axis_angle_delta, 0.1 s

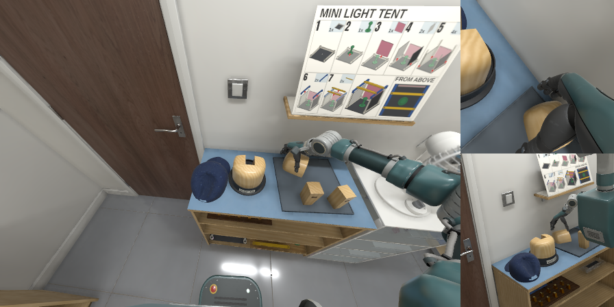R 601 -261 137, -6 2 -100, 94 33 -5, 96, tips 15 -12 123, 21 106 124, 4 106 125, -13 107 122, -28 105 102. Base. Camera 132 -2 709, 66 3 -75, 4 -100 0

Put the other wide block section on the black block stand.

position: 1.3 -1.6 -1.1; rotation: -0.22 -0.28 0.93 16.6; thumb: 0.0 -0.1 0.0; middle: 0.0 0.0 0.0; ring: 0.0 -0.1 0.0; little: 0.0 0.0 0.0
base: 0.0 0.0 0.0
